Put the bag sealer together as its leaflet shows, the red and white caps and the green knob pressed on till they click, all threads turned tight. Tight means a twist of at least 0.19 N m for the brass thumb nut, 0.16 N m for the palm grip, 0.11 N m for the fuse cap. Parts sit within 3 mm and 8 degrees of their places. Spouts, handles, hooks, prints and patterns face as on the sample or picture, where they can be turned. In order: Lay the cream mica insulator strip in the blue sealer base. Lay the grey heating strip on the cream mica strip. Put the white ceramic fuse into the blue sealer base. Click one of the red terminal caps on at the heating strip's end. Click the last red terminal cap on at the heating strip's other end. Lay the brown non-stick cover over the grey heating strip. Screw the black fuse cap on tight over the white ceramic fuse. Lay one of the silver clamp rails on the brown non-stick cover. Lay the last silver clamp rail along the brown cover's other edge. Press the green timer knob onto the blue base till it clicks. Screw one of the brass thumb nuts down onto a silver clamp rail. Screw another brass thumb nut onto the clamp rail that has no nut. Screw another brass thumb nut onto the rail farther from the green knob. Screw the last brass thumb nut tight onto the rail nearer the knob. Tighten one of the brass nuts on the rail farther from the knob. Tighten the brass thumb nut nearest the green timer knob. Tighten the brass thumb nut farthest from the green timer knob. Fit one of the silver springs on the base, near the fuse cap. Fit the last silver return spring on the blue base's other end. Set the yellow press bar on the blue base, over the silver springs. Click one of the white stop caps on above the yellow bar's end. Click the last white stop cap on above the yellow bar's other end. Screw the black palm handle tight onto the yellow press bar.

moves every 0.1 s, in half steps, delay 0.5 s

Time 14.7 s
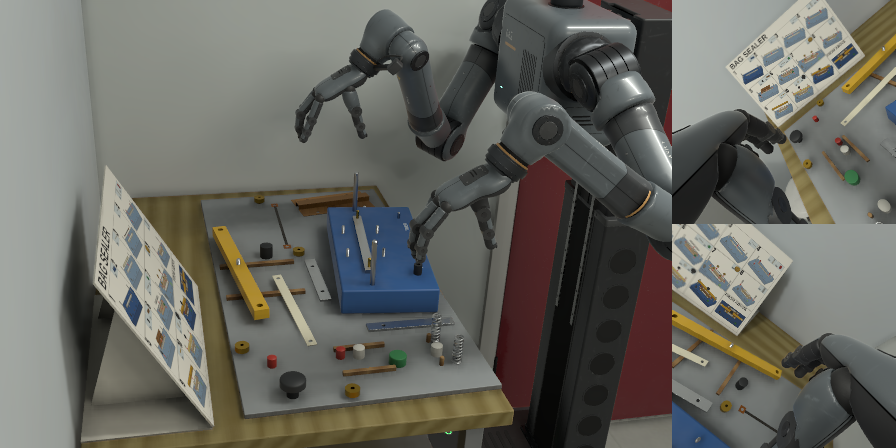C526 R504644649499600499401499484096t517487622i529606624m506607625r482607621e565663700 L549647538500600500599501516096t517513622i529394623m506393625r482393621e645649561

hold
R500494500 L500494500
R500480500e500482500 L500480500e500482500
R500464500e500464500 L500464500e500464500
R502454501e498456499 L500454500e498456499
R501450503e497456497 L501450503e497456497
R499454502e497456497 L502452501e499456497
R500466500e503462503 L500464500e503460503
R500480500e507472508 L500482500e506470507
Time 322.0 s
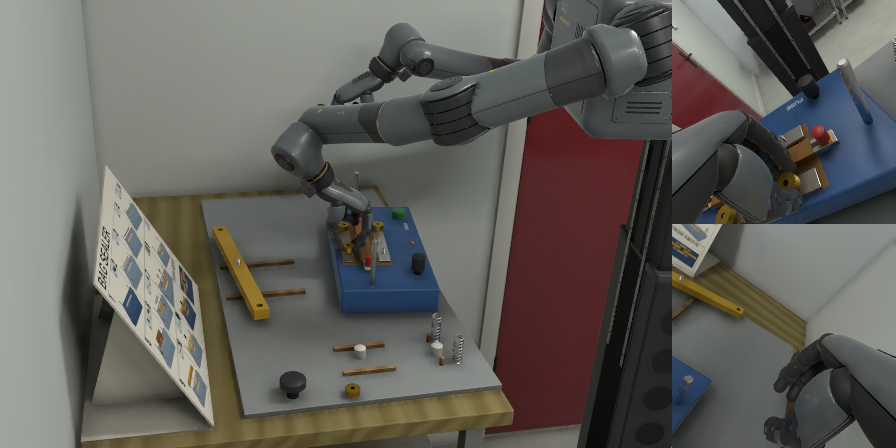C526 R514659693499600500400499498027t517525623i525568624m506569624r487540566e624632718 L512688617499600501403499477016t517471623i525439625m506438624r486457556e549604564

L499498502500452500500t500502500i500499500m500498500
L500500500500412500500t500502500i500498500m500498500e504502399
L499500497500394500500t500504500i500497500m500496500
L502498496502392501500t500504500i500497500e522494385
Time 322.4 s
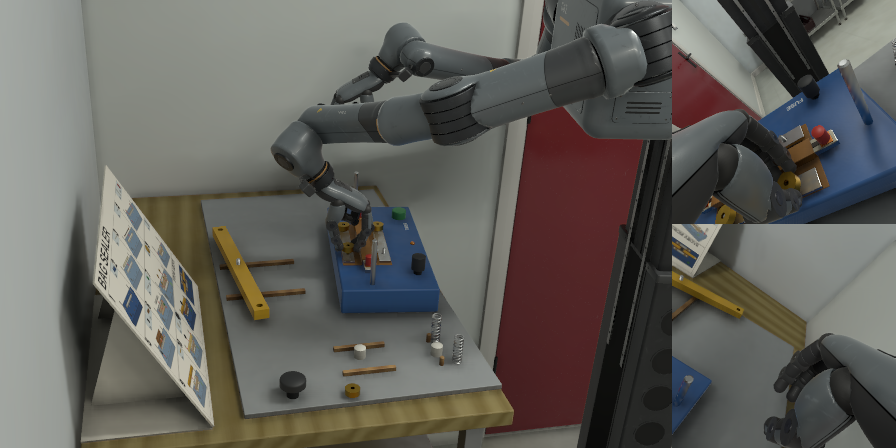C526 R514659693499600500400499498027t517525623i525568624m506569624r487540566e624632718 L512688617499600501403499476017t517471623i525438625m506438624r486457556e549603563

L502498496502400501500t500501500
L503500499502408501500
L502502501502416501500e516474441
L502500501503426499500i500499500r500501501e519490454
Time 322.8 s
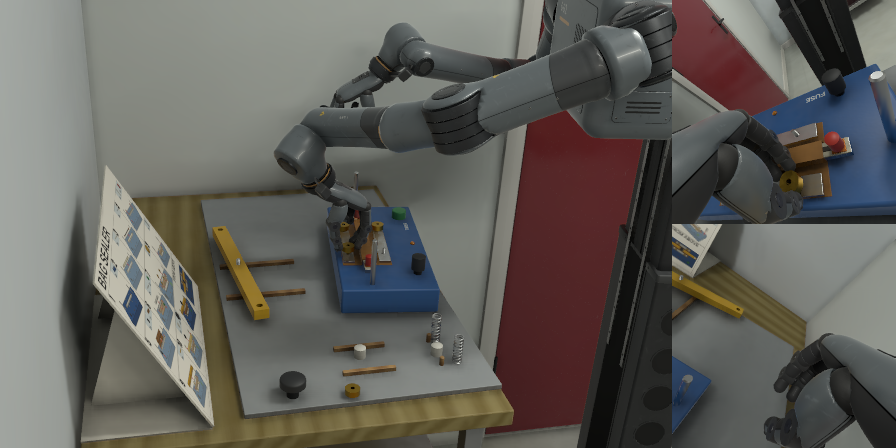C526 R514659693499600500400499498027t517525623i525568624m506569624r487540566e624632718 L512688618498600499418498443021t516474624i525436625m506436624r486457556e549604552

L502500501503432499500r500501505e533528460
L504502502502432501500m500499500r500503506
L504500502501428503500r500502507
L502500501501422503500r500501505
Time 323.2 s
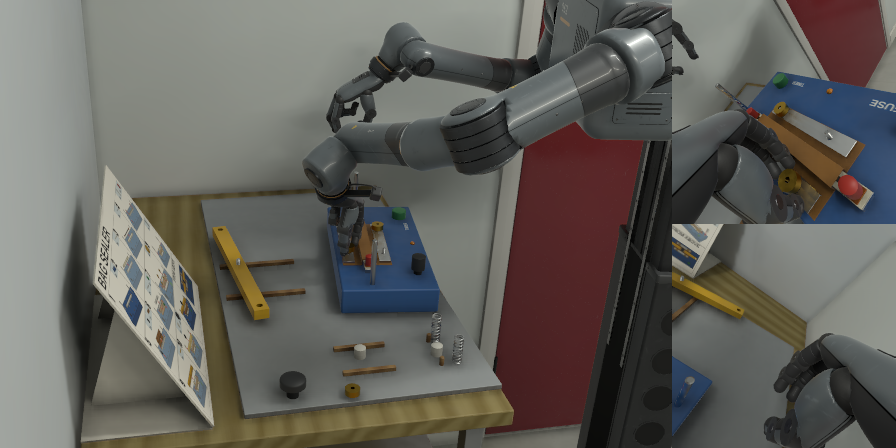C526 R514659693499600500400499498027t517525623i525568624m506569624r487540566e624632718 L512687617499600498480498402027t516476624i525433625m506433624r486457556e554601531

L501500503499412502500r500500504
L499500502499400502500
L497502501499392502500
L498504499499390502500r500500501
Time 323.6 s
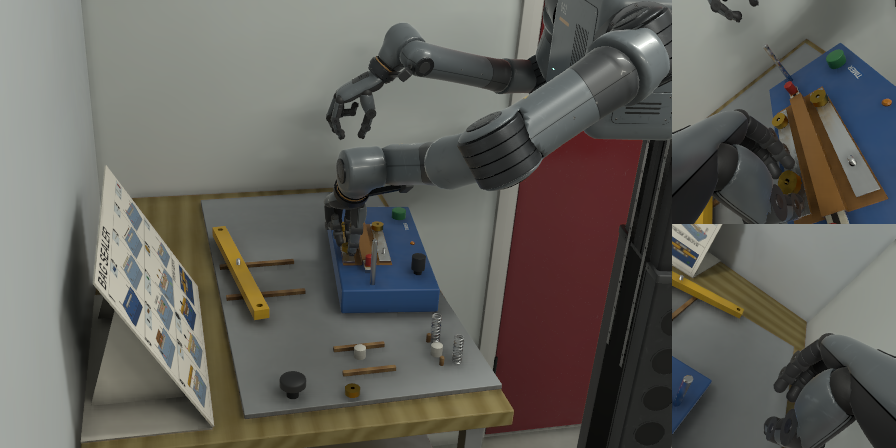C526 R514659693499600500400499498027t517525623i525568624m506569624r487540566e624632718 L512687617500600499533499406027t517475624i525432625m506432624r487458560e560605523

L500504500499390502500e528558594
L500504500497390501500
L500502500497390501500e502524613
L502502501498392499500
